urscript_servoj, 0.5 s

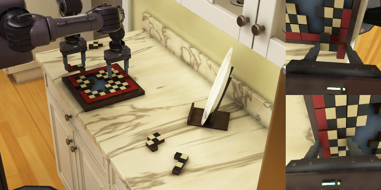R joints 90 6 -112 71 -69 7 66, 521 -7 48, 0 0 -100, -100 0 0, 70. L joints 97 31 -114 120 -70 -5 -93, 358 100 78, -1 0 -100, -100 0 1, 70. Torso joints 860. Base. Camera -223 -1596 1096, 40 73 -55, 88 -48 0
servoj([1.5705, 0.0966, -1.9579, 1.2348, -1.2001, 0.1182, 1.1604]) # right
rq_move(93) # right
servoj([1.6900, 0.5478, -1.9855, 2.1011, -1.2146, -0.0843, -1.6292]) # left
rq_move(92) # left
set_torso([0.860])
set_base([0.000, 0.000, 0.0000])

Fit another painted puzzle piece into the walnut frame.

servoj([1.5478, 0.0869, -1.9685, 1.2137, -1.1829, 0.1082, 1.1524]) # right
rq_move(118) # right
rq_move(117) # left
set_base([0.000, 0.000, 0.0001])
